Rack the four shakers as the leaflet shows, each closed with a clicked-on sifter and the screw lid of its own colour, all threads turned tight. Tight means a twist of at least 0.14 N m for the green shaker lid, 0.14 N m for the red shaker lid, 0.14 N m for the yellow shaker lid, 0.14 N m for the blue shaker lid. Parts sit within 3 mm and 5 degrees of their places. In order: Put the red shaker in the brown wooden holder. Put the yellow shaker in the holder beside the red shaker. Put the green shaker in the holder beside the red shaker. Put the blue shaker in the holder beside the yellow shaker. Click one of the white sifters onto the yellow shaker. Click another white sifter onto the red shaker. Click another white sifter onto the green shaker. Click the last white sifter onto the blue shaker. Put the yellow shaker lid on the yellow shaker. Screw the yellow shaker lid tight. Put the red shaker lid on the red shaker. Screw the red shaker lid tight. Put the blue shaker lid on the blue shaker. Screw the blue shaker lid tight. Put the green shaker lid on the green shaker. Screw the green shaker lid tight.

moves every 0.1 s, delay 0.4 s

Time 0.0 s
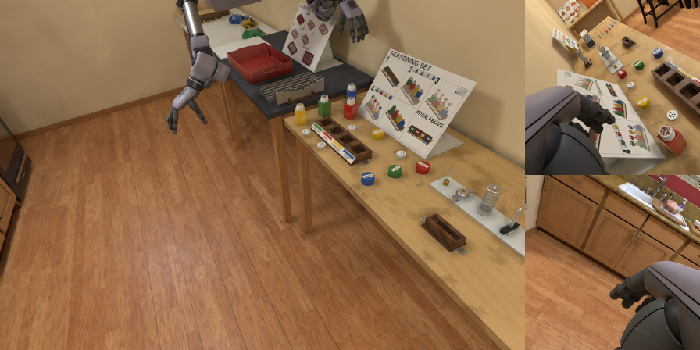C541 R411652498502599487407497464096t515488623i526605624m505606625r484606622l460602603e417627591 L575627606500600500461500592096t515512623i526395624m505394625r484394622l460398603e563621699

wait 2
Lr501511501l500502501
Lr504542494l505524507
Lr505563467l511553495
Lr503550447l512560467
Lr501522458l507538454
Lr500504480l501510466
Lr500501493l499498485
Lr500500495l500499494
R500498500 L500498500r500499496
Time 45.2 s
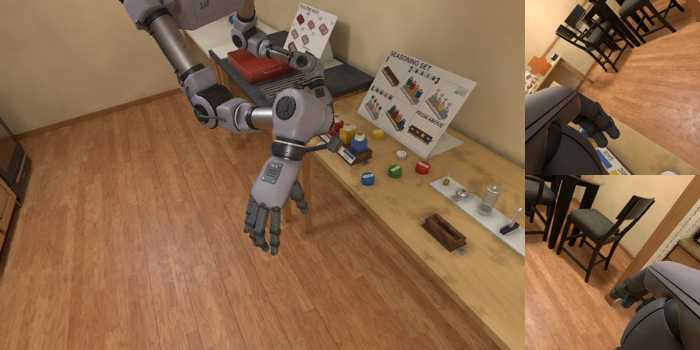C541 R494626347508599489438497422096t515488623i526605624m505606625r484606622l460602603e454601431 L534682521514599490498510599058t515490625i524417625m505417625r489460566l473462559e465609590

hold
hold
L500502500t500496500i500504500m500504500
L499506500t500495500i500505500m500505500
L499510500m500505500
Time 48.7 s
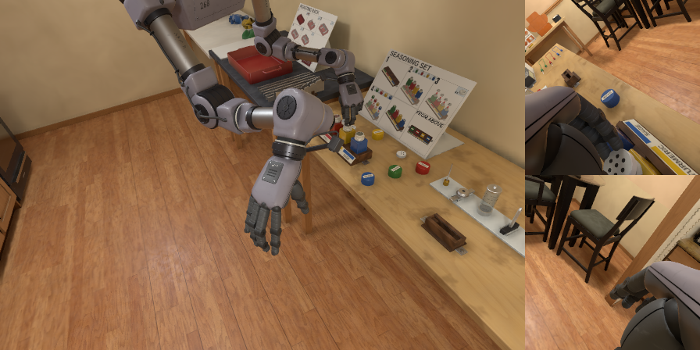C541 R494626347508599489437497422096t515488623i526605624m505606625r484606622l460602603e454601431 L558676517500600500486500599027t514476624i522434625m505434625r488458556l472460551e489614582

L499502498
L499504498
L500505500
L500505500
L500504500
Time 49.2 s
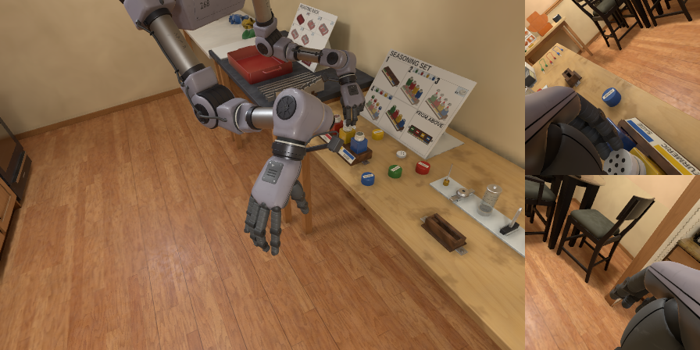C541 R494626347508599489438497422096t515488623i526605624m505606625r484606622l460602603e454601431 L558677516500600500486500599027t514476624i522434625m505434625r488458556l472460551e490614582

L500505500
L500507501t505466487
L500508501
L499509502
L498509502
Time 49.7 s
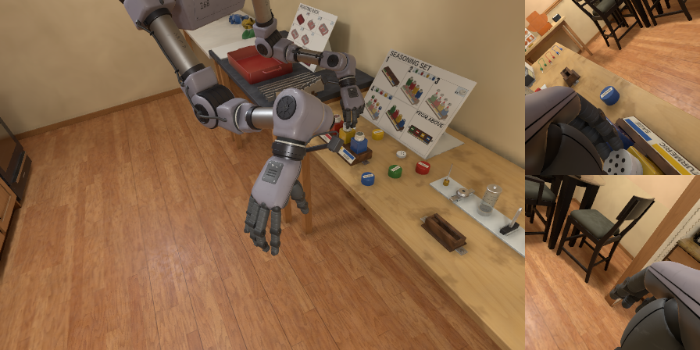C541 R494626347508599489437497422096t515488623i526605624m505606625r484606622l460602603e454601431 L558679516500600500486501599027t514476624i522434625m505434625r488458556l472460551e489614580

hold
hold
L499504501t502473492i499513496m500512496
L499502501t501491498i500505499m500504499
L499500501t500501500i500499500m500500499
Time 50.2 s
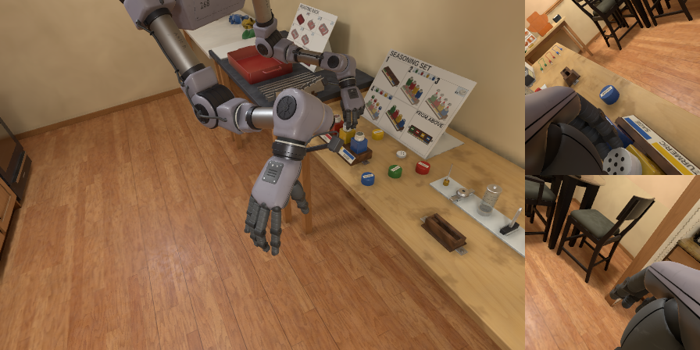C541 R494626347508599489438497422096t515488623i526605624m505606625r484606622l460602603e454601431 L559680516501600499486501599027t515476624i522434625m505435624r488458556l472460551e490614580

L499499500m500500499
Li500499500m500499500
Lt500500499
Lt500502500i500497500m500498500
Lt500505500i501493500m500493500r500501503l500501502
Lt500508500i501490500m500488500r500501505l500501504
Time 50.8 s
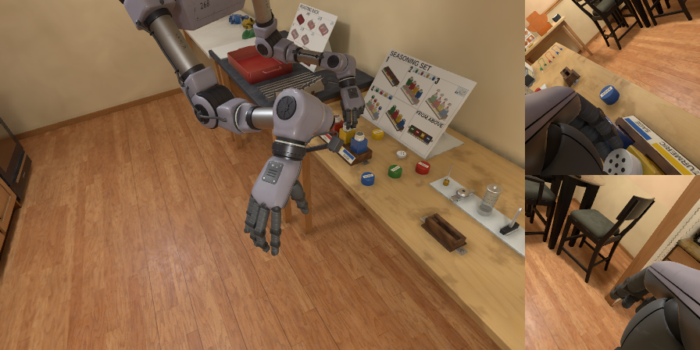C541 R494626347508599489437497422096t515488623i526605624m505606625r484606622l460602603e454601431 L559679516500600500486500599031t515479624i522432625m505433624r488458556l472460551e490615580

Lt500508500i501489500m500488501r500501505l500501504
Lt500507500i501492500m500491500r500501506l500501505
L500496501r500501505l500501504
L502483505t500502500i500498500m500498500l500501503
L505473513500500499500
L510472528499500494500r500500501l500500501
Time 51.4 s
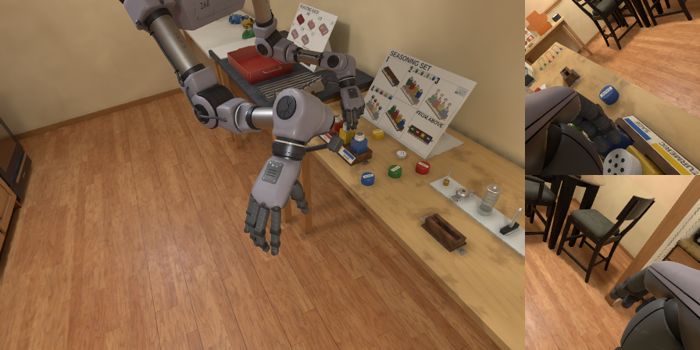C541 R494626347508599489437497422096t515488623i526605624m505606625r484606622l460602603e454601431 L558679516500600500486500599050t515486624i523422625m505421625r488459561l473461555e490615580

L513479542497500490500
L515490550497501485500
L516503550498501484500
L514520544500500490500
L513534536502499498500
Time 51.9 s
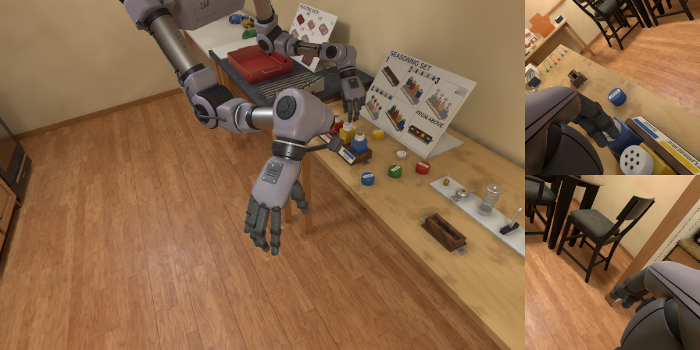C541 R494626347508599489438497422096t515488623i526605624m505606625r484606622l460602603e454601431 L561670522504600499486501599058t515490624i524417625m505417625r489460566l473462559e491611590

L510546521503500508500
L507551509502500515500
L504545500501500515500
L502536499502500512500
L500519499
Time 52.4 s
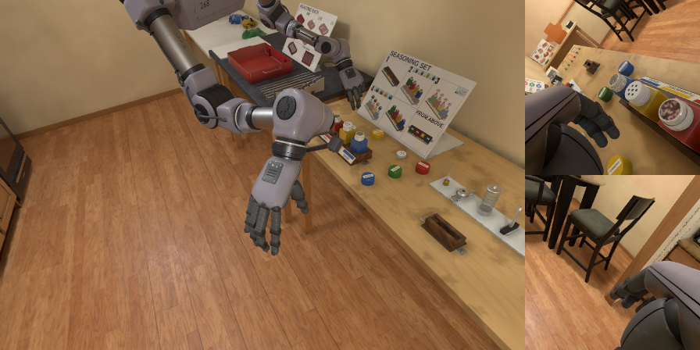C541 R494626347508599489437497422096t515488623i526605624m505606625r484606622l460602603e454601431 L569675545522598498487505599058t515490624i524417625m505417625r489460566l473462559e496597612

L500506500501500502500
hold
hold
L500504500t500497500i500502500m500502500
L499509501t500494500i500505500m500505500
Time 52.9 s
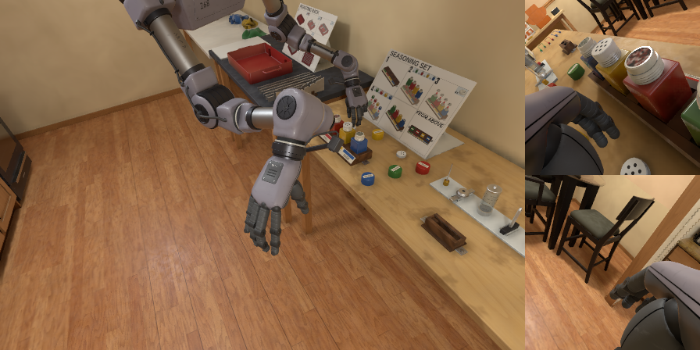C541 R494626347508599489437497422096t515488623i526605624m505606625r484606622l460602603e454601431 L570695547501600500487500599058t515490624i524417625m505417625r489460566l473462559e504606596

L499511500
L500511500t500495500i500505500m500505500
L501510500t500496500i500505500m500505500
L500510500t500496500i500505500m500505500
L500508500t500496500i500505500m500505500
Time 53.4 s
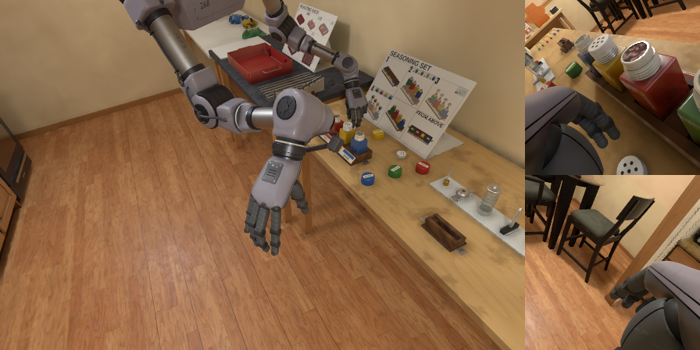C541 R494626347508599489437497422096t515488623i526605624m505606625r484606622l460602603e454601431 L570697547500600501487499599054t515488624i524419625m505419625r489460566l473462559e505607595

L500506500t500497500i500505500m500505500
L500504500t500497500i500505500m500505500
Lt500496500i500505500m500505500
L500501500i500505500m500505500
Lt500501500i499505500m500505500
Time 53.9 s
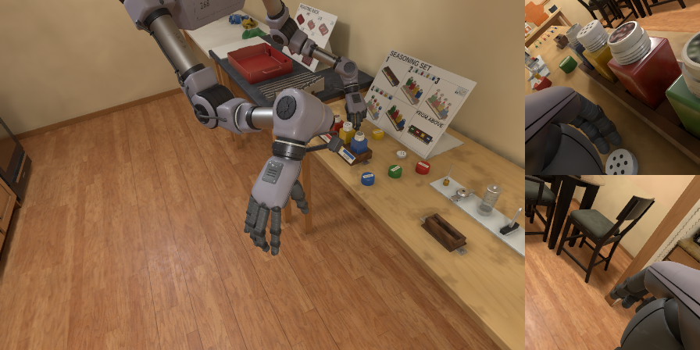C541 R494626347508599489437497422096t515488623i526605624m505606625r484606622l460602603e454601431 L570702547500600501487500599039t515481624i523427625m505427625r489460566l473462559e506608591

Lt500494499i500504499m500503499
Lt501480495i499509497m500507496r500500497l500500498
Lt503467489i499514495m500512494
Lt503466488i499516495m500514494r500500497l500500497
L500498500i499517495m500516494r500500497
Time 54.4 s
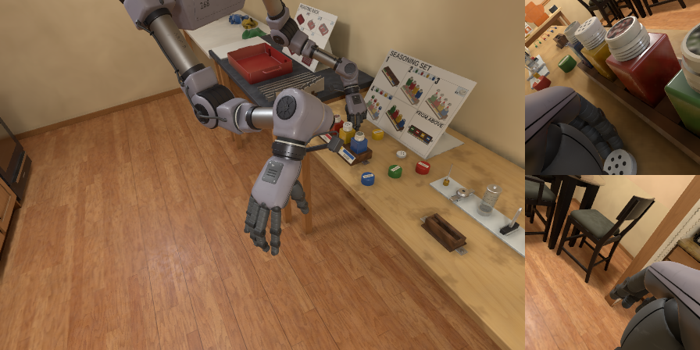C541 R494626347508599489437497422096t515488623i526605624m505606625r484606622l460602603e454601431 L570703547500600500487500599031t515479624i522432626m505433626r489460566l473462559e506608590

L500487500l500500498
L500472500t504468489r500500497l500500498
L499458501r500500497l500500498
L497451499
L491449493r500499497l500499498
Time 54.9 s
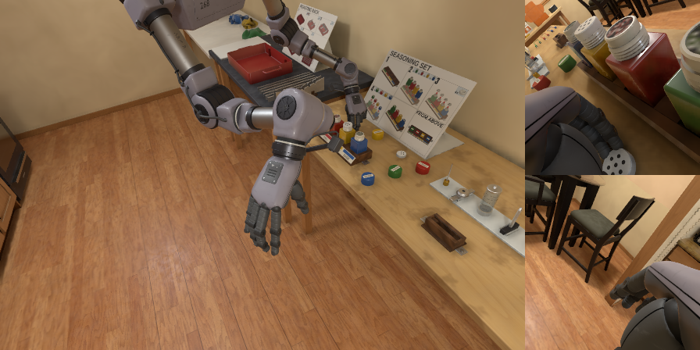C541 R494626347508599489438497422096t515488623i526605624m505606625r484606622l460602603e454601431 L570703547500600501487500599027t514476624i522433625m505433625r489460562l473462556e506608590

L483454487
L471469480
L462484475t505468488r500499499l500499498
L463500475
L471508480
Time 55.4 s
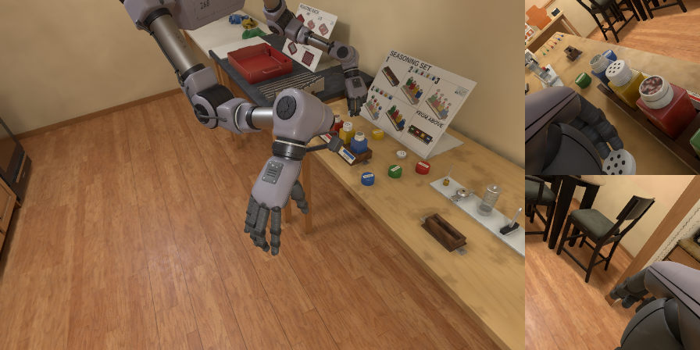C541 R494626347508599489438497422096t515488623i526605624m505606625r484606622l460602603e454601431 L568682546501600501487499599027t514476624i522433625m505433625r488459558l473462554e502601605

L484507488
hold
hold
hold
L500502499
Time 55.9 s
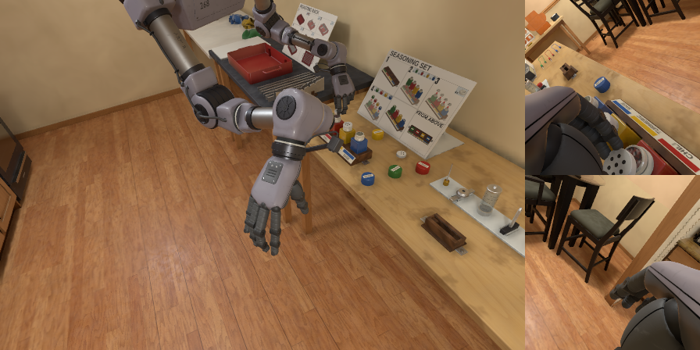C541 R494626347508599489437497422096t515488623i526605624m505606625r484606622l460602603e454601431 L552675535501600501487499599027t515476624i522433625m505433625r488458556l472460551e488603604

L501503499
L501504499
L500504500
L500505500
L500506500
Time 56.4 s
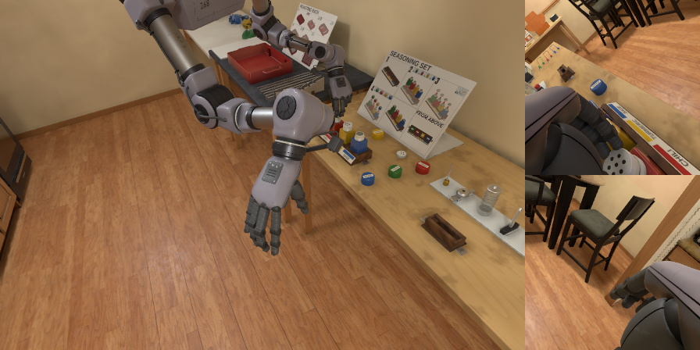C541 R494626347508599489437497422096t515488623i526605624m505606625r484606622l460602603e454601431 L551676534501600501487499599027t515476624i522433625m505433625r488458556l472460551e487604603

L500507500
L499507501
L499508502
L499510502
hold
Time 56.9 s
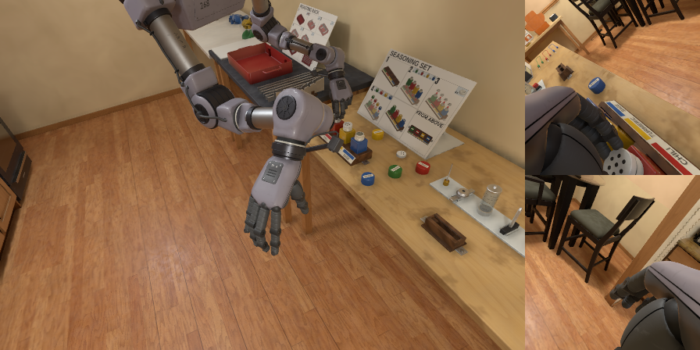C541 R494626347508599489437497422096t515488623i526605624m505606625r484606622l460602603e454601431 L551679534500600501487499599027t516475624i522433625m505433625r488458556l472460551e486606601

hold
hold
L499504502t501483496i499509498m500508498
L499501501t500501500i500501500m500501500
L499500501i500499500m500499500
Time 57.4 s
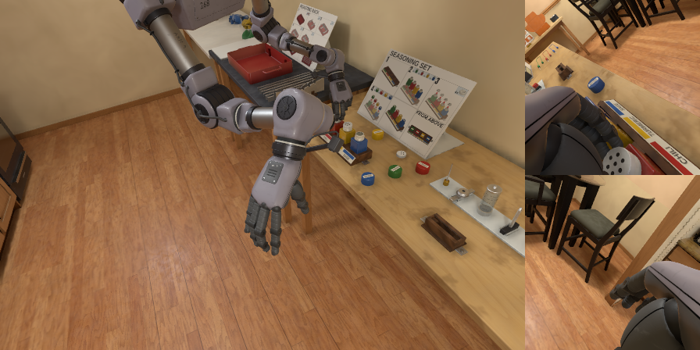C541 R494626347508599489438497422096t515488623i526605624m505606625r484606622l460602603e454601431 L551680534501600500487500599027t516476624i522433625m505434624r488458556l472460551e486606600

L500500501
L500499501t500499500i500499500m500499500
Lt500501500i500499500
Lt500504500i500495500m500496500
Lt500508500i501490500m500490500r500501505l500501504
Lt499509500i501489500m500486500
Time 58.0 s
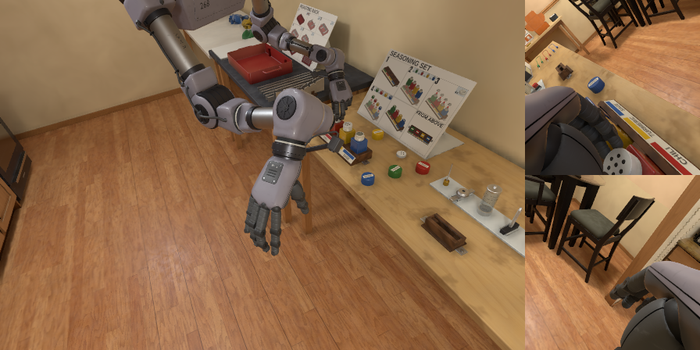C541 R494626347508599489437497422096t515488623i526605624m505606625r484606622l460602603e454601431 L551679534501600500487500599031t516478624i522432626m505432625r488458556l472460551e486606601

Lt499508500i501490499m500489500r500501505l500501505
L497493501r500501505l500501505
L491482504i500498500r500501505
L479477510499500497500
L466481517497500493500l500500501
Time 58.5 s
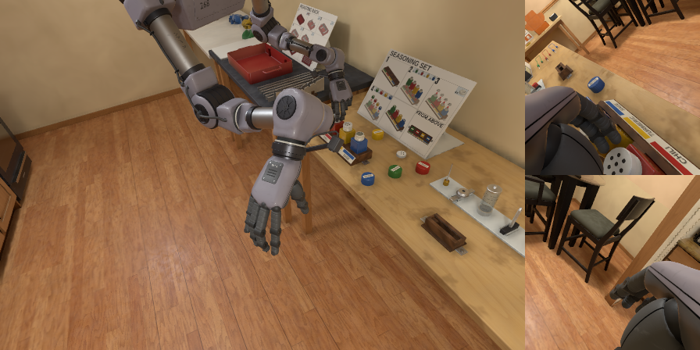C541 R494626347508599489437497422096t515488623i526605624m505606625r484606622l460602603e454601431 L551679534500600501487499599048t516485624i523422626m505422625r488459560l473461554e486606601

L455490521496500488500
L452499522496500484500
L454510520497500487500
L459522519499500493500
L472533514501500503500
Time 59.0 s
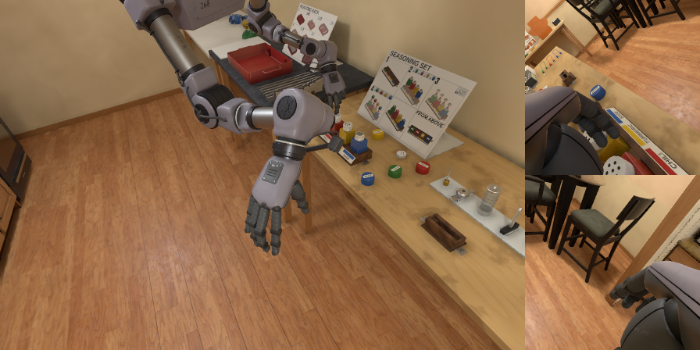C541 R494626347508599489438497422096t515488623i526605624m505606625r484606622l460602603e454601431 L543671538505600499487502599058t515490624i524417625m505417625r489460566l473462559e480598611

L484544509503500512500
L497544502504500515500
L501540500504500514500
L501527500502500510500
L501512500
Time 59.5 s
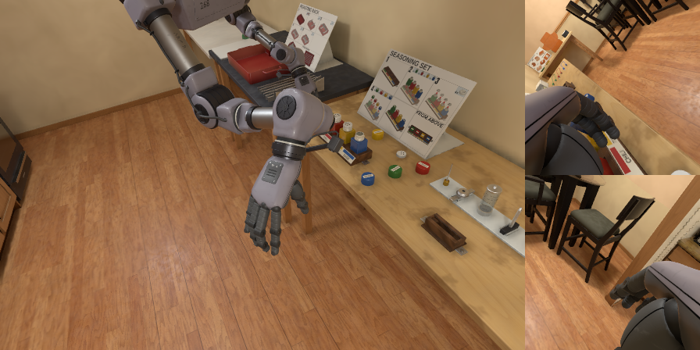C541 R494626347508599489438497422096t515488623i526605624m505606625r484606622l460602603e454601431 L522679548520598496487507599058t515490624i524417625m505417625r489460566l473462559e457589615

hold
hold
L500500500t500499500
L500504500t500495500i500504500m500503500
L500509500t500494500i500505500m500505500
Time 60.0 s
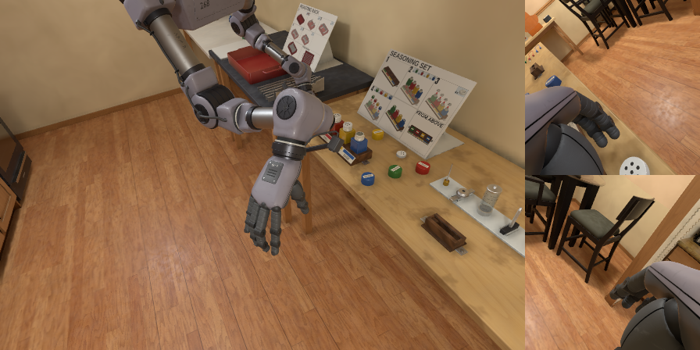C541 R494626347508599489437497422096t515488623i526605624m505606625r484606622l460602603e454601431 L521695549501600500487500599058t515490624i524417625m505417625r489460566l473462559e465599607

L500511500i500505500
L500511500t500496500i500505500m500504500
L500510500t500496500i500505500m500504500
L500509500i500505500m500504500
L500507500t500497500i500505500m500504500
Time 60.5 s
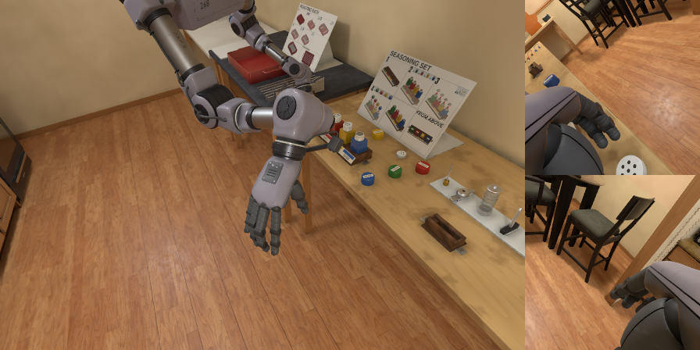C541 R494626347508599489438497422096t515488623i526605624m505606625r484606622l460602603e454601431 L520697549501600500487500599052t515486624i523420625m505419625r489460566l473462559e465600606

L500506500t500497500i500505500m500504500
L500504500t500497500i499505500m500504500
L500503500t500497500i499505500m500504500
Lt500497500i499505500m500504500
Lt500501500i500503499m500504500
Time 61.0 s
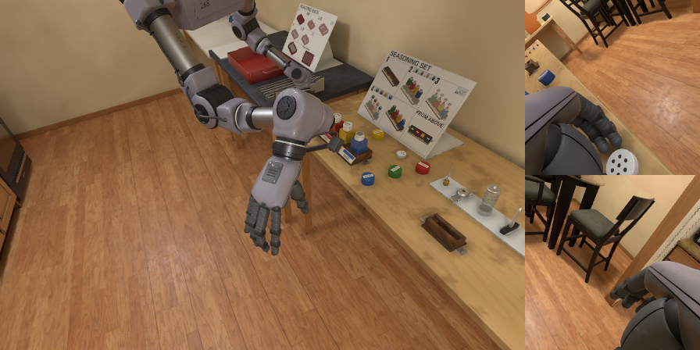C541 R494626347508599489437497422096t515488623i526605624m505606625r484606622l460602603e454601431 L520702549501600500487500599039t515481624i523428625m505426625r489460566l473462559e466602603

Li500501499m500504500
Lm500504500
Lt500495500i500502500m500501500
Lt501482496i499509498m500507497r500500498l500500498
Lt502470491i499515496m500512495r500500497
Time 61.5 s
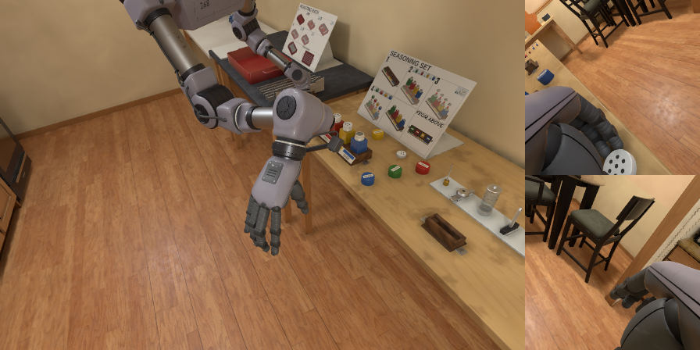C541 R494626347508599489437497422096t515488623i526605624m505606625r484606622l460602603e454601431 L520703548501600500487500599032t515479624i522433626m505432625r489460566l473462559e466602602

Lt503466489i499517495m500515494l500500497
L500498500i499518494m500516493r500500497
L500486500r500500497l500500498
L500472500t505467488l500500498
L501459501r500500497l500500498
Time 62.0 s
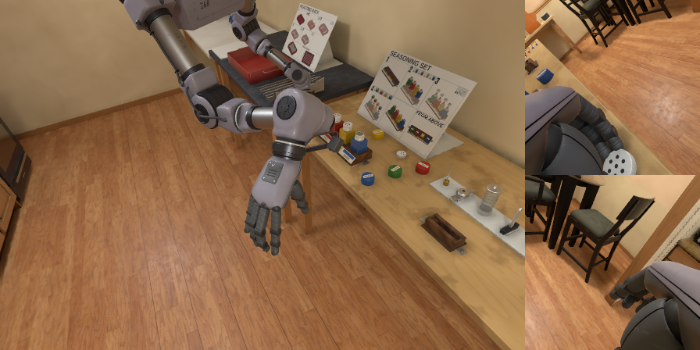C541 R494626347508599489438497422096t515488623i526605624m505606625r484606622l460602603e454601431 L520703549501600500487500599028t515477624i522434625m505434625r489460564l473462558e466602602

L503451501
L511449502r500499497l500499498
L521454504
L534469505
L544483507r500499499l500499498
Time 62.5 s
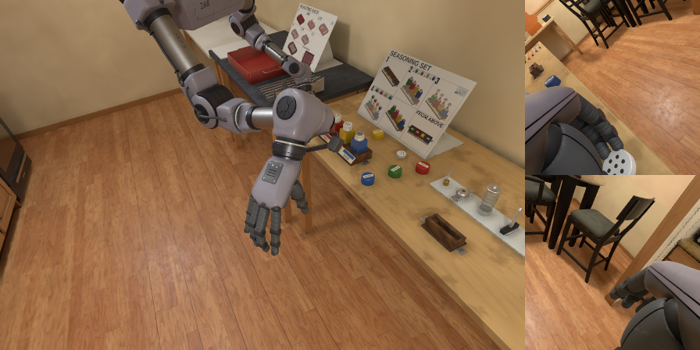C541 R494626347508599489438497422096t515488623i526605624m505606625r484606622l460602603e454601431 L521693549501600500487500599027t514476624i522434625m505434625r489460560l473462555e464598608

L543499507
L536507506
L519508503r500499499l500499499
L506503501
hold
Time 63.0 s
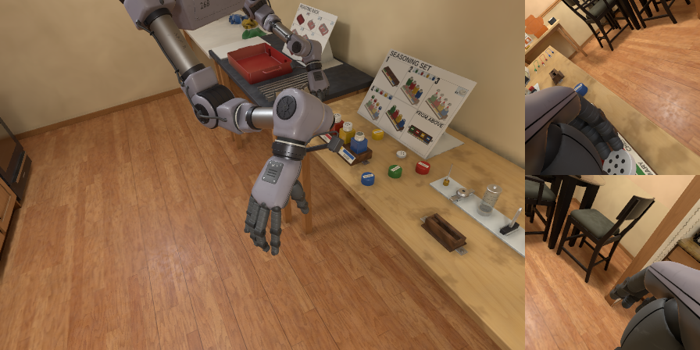C541 R494626347508599489437497422096t515488623i526605624m505606625r484606622l460602603e454601431 L534674551501600500487500599027t515476624i522434625m505434625r488459557l473461552e480586623

L500500500
hold
L500501499
L500503499
L500504499
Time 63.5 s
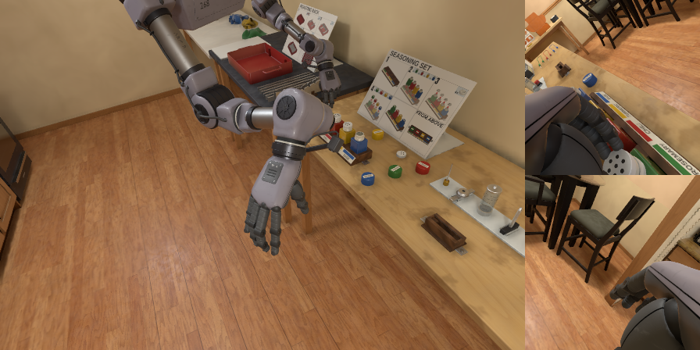C541 R494626347508599489438497422096t515488623i526605624m505606625r484606622l460602603e454601431 L543676552501600500487500599027t515476624i522434625m505434625r488457556l472460550e489587622

L500505500
L500505500
L500506500
L500507500
L500507501
L500508502
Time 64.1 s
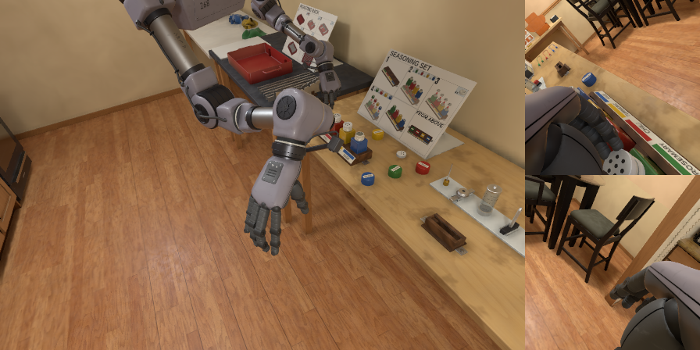C541 R494626347508599489437497422096t515488623i526605624m505606625r484606622l460602603e454601431 L543677552501600500487500599027t515476624i522434625m505434625r488457556l472460550e488589621

L499509502
L499509502
hold
hold
hold
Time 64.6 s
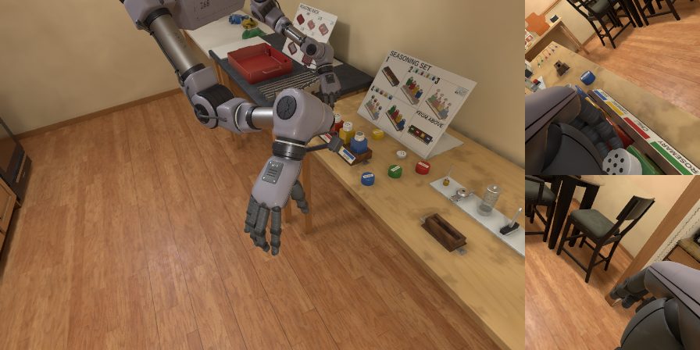C541 R494626347508599489438497422096t515488623i526605624m505606625r484606622l460602603e454601431 L543679552501600500487500599027t515476624i522434625m505434624r488457556l472460550e487591619

L499504501t501482496i499509498m500507498
L499501501t499500500i500501500m500501500
L500500501t500501500i500499500m500499500
L500499501
Lt501500500i500499500
Li500499500m500499500
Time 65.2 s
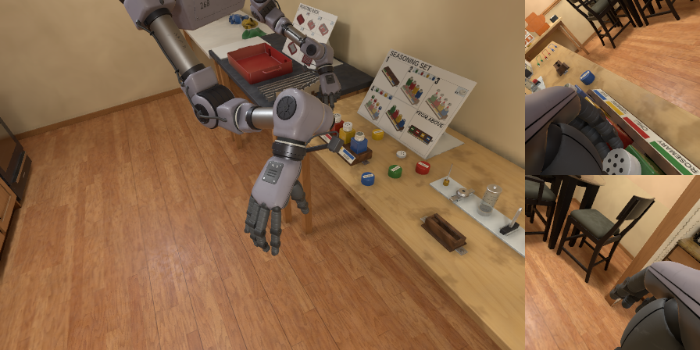C541 R494626347508599489437497422096t515488623i526605624m505606625r484606622l460602603e454601431 L543680552501600500487500599028t515477624i522434625m505434624r488457556l472460550e487591619

L500500500t500504500i500495500m500496500r500500501
Lt500507500i501490500m500490501r500502505l500501504
Lt500509500i501488500m500486501r500503506l500501505
Lt500508500i501489500m500488501r500502507l500501505
L501490499500499500500m500494500r500501505l500501504
L503478497500498500500t500502500r500500504l500501504
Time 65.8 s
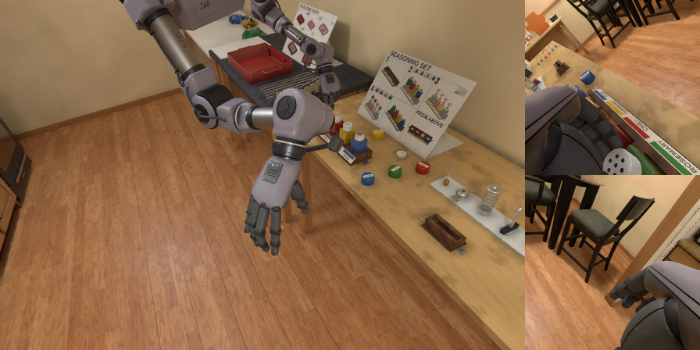C541 R494626347508599489437497422096t515488623i526605624m505606625r484606622l460602603e454601431 L543679552501600500487500599034t515480624i522431625m505431624r488457556l472460550e487590620

L512471491500496497500l500501503
L523472482499494492500l500501502
L531480474497494487500
L535490470495494484500
L537498469494493485500
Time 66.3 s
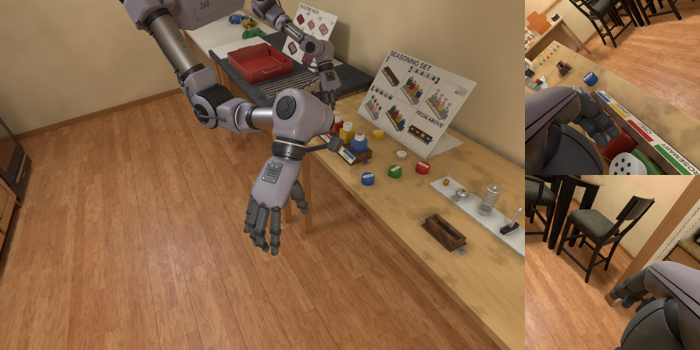C541 R494626347508599489437497422096t515488623i526605624m505606625r484606622l460602603e454601431 L544675552501600500485500599058t515490624i524417625m505417625r489460565l473462558e489587622

L539500469494493488500
L541500469496494495500
L543500468498494503500
L544501467501494511500
L543502468503494516500
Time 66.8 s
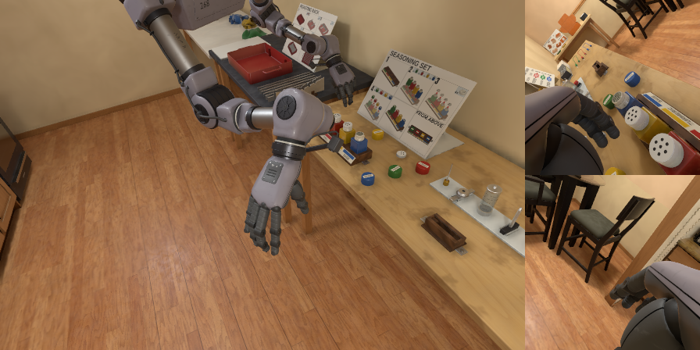C541 R494626347508599489438497422096t515488623i526605624m505606625r484606622l460602603e454601431 L560666539522598495475510596058t515490624i524417625m505417625r489460566l473462559e486597613

L539504470504495516500
L532507476505498513500
L519506485504500508500
L508502494
L501501500
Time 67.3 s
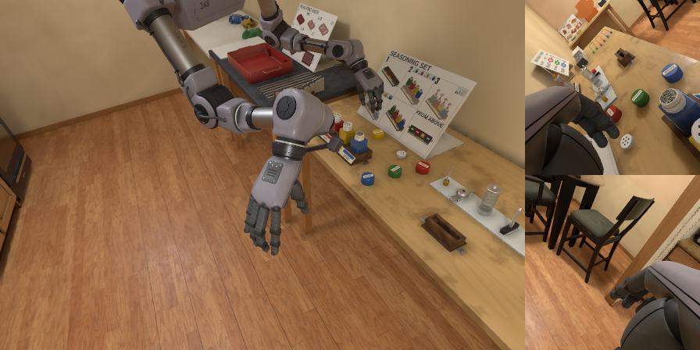C541 R494626347508599489437496422096t515488623i526605624m505606625r484606622l460602603e454601431 L582667522513599496464509593058t515490624i524417625m505417625r489460566l473462559e500610589

hold
hold
B503497503
B510491509
B520482516
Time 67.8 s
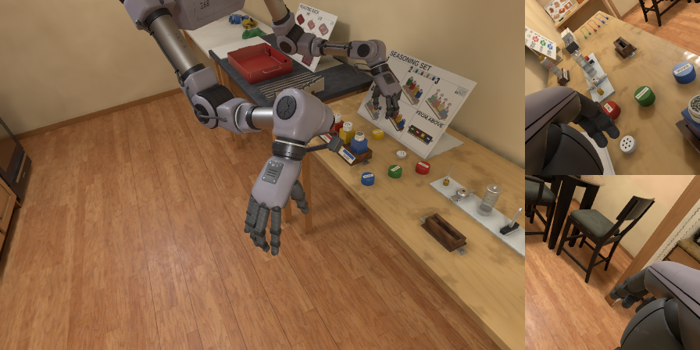C541 R494626347508599489438497422096t515488623i526605624m505606625r484606622l460602603e454601431 L591669515500600501462499592058t515490624i524417625m505417625r489460566l473462559e512612574

B531473524
B539466530
B544462534
B548459537
B549458539
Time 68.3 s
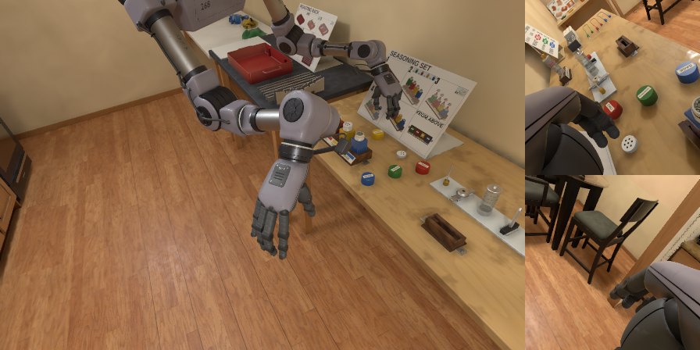C541 R499627344508599490439497421096t515488623i526605624m505606625r484606622l460602603e457601426 L592669514501600501460500591058t515490624i524417625m505417625r489460566l473462559e511612571

B550457539
B545461536
B540466532
B533471527
B525478520
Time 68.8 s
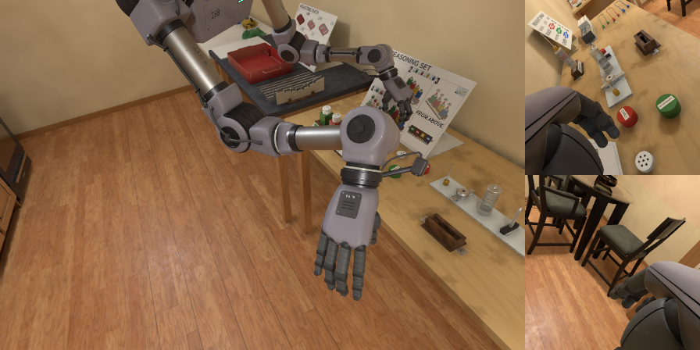C541 R528626322509599491450497414096t515488623i526605624m505606625r484606622l460602603e476601399 L598669503501600501448500586058t515490624i524417625m505417625r489460566l473462559e511612549

B515487512
hold
hold
hold
hold
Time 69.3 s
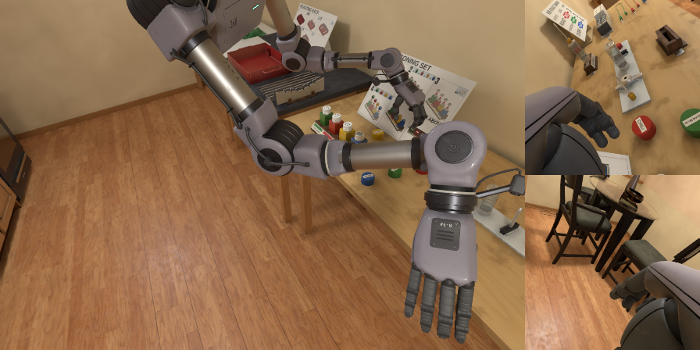C541 R555626306510599492459496409096t515488623i526605624m505606625r484606622l460602603e494601378 L605669494501600501439500580058t515490624i524417625m505417625r489460566l473462559e514612531

hold
hold
L500514500
L500530500
L499544499
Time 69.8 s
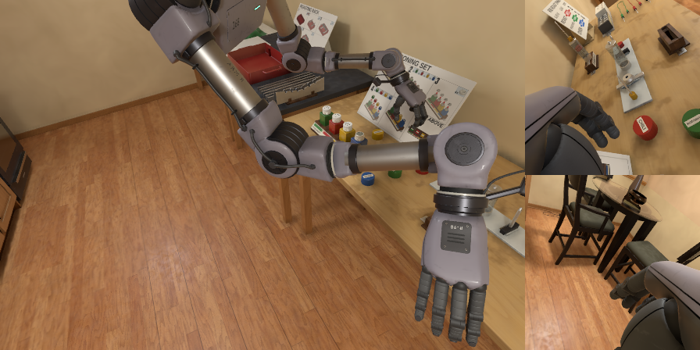C541 R557626306511599492460497408096t515488623i526605624m505606625r484606622l460602603e496601377 L606669494501600501439500579058t515490624i524417625m505417625r489460566l473462559e514612530

L500548499499500500500
L501545498
L501538497
L500522497
hold
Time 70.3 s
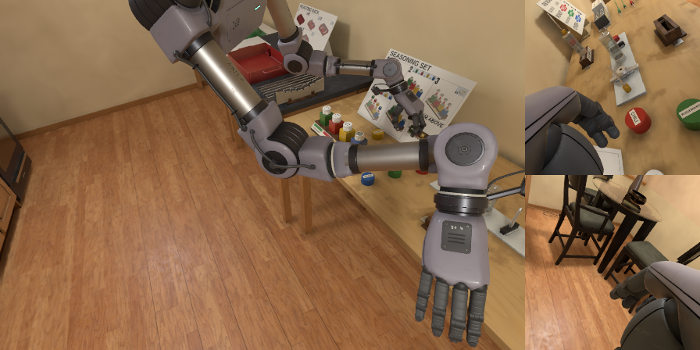C541 R557626306511599492460497408096t515488623i526605624m505606625r484606622l460602603e496601376 L606680494500600501439500579058t515490624i524417625m505417625r489460566l473462559e515613526

hold
hold
L501504500t500498500i500502500m500502500
L501509501t500495500i500505500m500505500
L501511501
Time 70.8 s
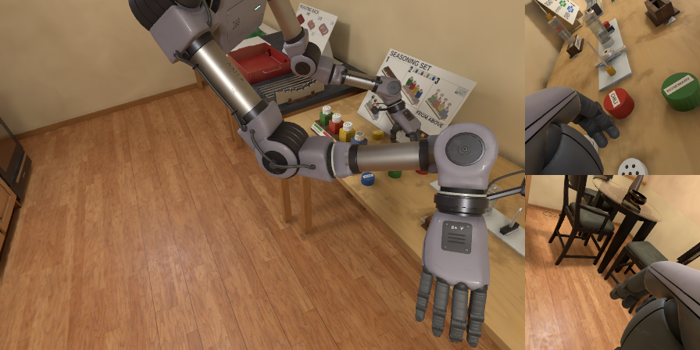C541 R557626306511599492460497408096t515488623i526605624m505606625r484606622l460602603e496601376 L606696493500600500439500579058t515490624i524417625m505417625r489460566l473462559e520612519

L500510501t500495500i500505500m500505500
L500509500t500496500i500505500m500505500
L500509500t500496500i500505500m500505500
L500508500t500496500i500505500m500505500
L500506500t500496500i500505500m500505500
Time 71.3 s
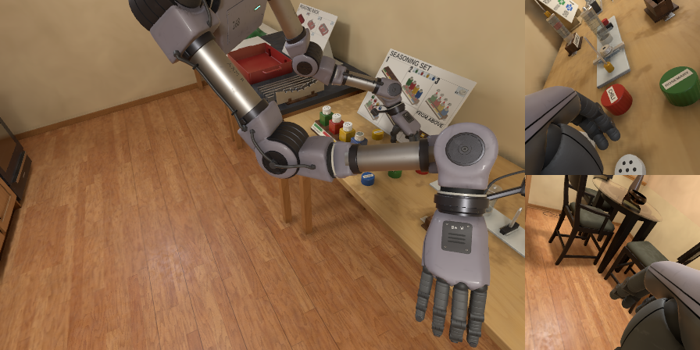C541 R557626306511599492460497408096t515488623i526605624m505606625r484606622l460602603e496601376 L606699493500600500439500579050t515486624i523420625m505421625r489460566l473462559e522612518

L500504500t500496500i500505500m500505500
L500503500t500496500i500505500m500505500
Lt500496500i500505500m500505500
Lt499500500i500505500m500505500
Lt500493499i500503499m500502499
